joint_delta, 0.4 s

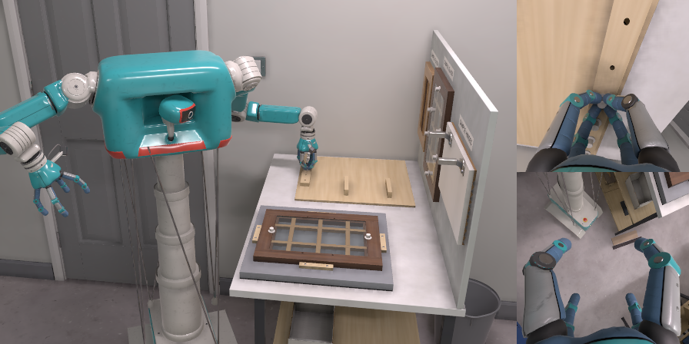R joints 31 69 -19 109 100 -94 41, 392 -332 1068, -6 42 -91, 100 -3 -8, 112, tips 0 -63 123, 63 0 123, 0 62 123, -63 0 123. L joints -53 6 57 113 48 -89 64, -114 565 839, 0 0 -100, 58 -82 0, 8, tips 0 9 123, 11 0 123, 0 -12 124, -11 0 123. Torso joints 552. Base. Camera 1846 -202 1769, -88 25 -41, 28 96 -1

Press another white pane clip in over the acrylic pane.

R501500500500500500500501t500500500i500500500m500500500r500500500 L483521526573527439551492t500486492i482500489m500522487r519500488 B500500500
